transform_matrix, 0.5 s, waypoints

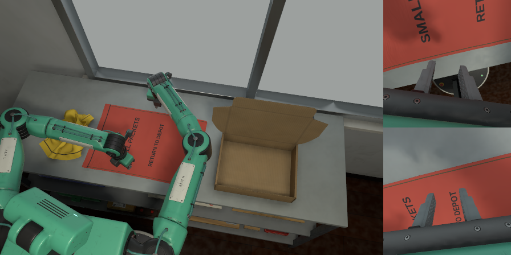R 768 -87 105, 2 1 -100, -8 -100 -1, 40. L 455 9 106, 0 -1 -100, -43 -91 1, 39. Base. Camera 5 -367 1457, 45 8 -89, 17 -98 0
right matrix: 0.996 -0.083 0.016 0.768 -0.083 -0.996 0.006 -0.087 0.015 -0.007 -1.000 0.105; gripper: 0.040
left matrix: 0.905 -0.425 -0.001 0.455 -0.425 -0.905 -0.005 0.009 0.002 0.005 -1.000 0.106; gripper: 0.039
base: 0.000 0.000 0.000

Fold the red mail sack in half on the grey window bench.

right matrix: 0.998 -0.051 0.020 0.769 -0.051 -0.999 0.007 -0.046 0.020 -0.008 -1.000 0.112
left matrix: 0.998 -0.056 -0.002 0.451 -0.056 -0.998 -0.004 -0.031 -0.002 0.004 -1.000 0.113
base: 0.000 -0.001 -0.001
